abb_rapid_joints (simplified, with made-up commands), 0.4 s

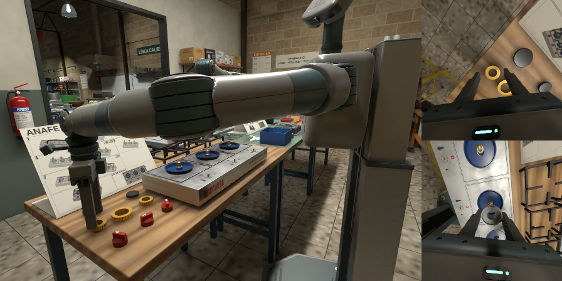R joints 94 17 -81 107 -83 99 33, 521 -2 196, 0 -1 -100, 84 -54 0, 58. L joints 86 57 -93 75 89 -83 -125, 662 507 42, 0 0 -100, 59 -81 0, 70. Torso joints 653. Base. Camera 166 920 375, 34 -91 -23, -94 -34 -3
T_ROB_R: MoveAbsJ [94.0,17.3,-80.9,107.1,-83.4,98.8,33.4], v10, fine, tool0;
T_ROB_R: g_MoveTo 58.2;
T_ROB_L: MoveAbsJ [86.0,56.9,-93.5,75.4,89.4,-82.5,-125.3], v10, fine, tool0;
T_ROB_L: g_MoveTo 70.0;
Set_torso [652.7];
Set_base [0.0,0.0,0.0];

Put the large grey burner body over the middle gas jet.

T_ROB_R: MoveAbsJ [93.2,16.0,-81.3,106.9,-84.3,98.1,34.4], v40, fine, tool0;
T_ROB_R: g_MoveTo 48.3;
T_ROB_L: MoveAbsJ [86.0,56.9,-93.5,75.5,89.4,-82.5,-125.2], v10, fine, tool0;
Set_base [-0.1,0.1,0.0];
